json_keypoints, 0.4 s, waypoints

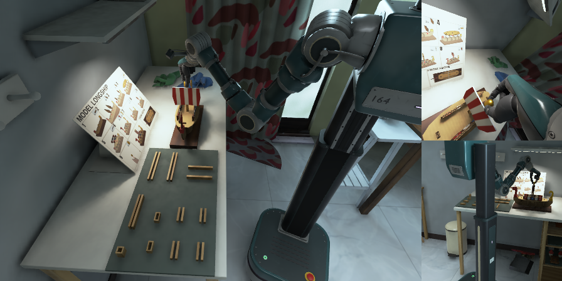R -115 -661 240, -1 -3 -100, -63 -78 3, 4, tips 15 33 124, 16 58 126, 7 45 63, -11 43 56, -22 42 51. Base. Camera 653 -196 695, -68 -30 -67, -41 91 1
{"arm": {"points": [-114.2, -657.5, 360.4, -107.5, -651.7, 240.1, -122.6, -670.4, 240.8], "thumb": [15.2, 32.6, 124.1], "index": [15.8, 58.4, 125.6], "middle": [6.8, 45.0, 63.0], "ring": [-10.5, 43.0, 55.8], "little": [-22.2, 41.5, 51.3]}, "base": [0.0, 0.0, 0.000]}

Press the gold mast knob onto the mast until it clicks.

{"arm": {"points": [-115.6, -658.1, 359.9, -106.1, -649.5, 239.7, -124.3, -672.1, 240.2], "thumb": [14.9, 28.8, 124.4], "index": [15.5, 61.6, 125.1], "middle": [6.8, 45.1, 62.9], "ring": [-10.7, 43.3, 55.3], "little": [-21.3, 41.4, 50.7]}, "base": [0.1, 0.0, 0.000]}
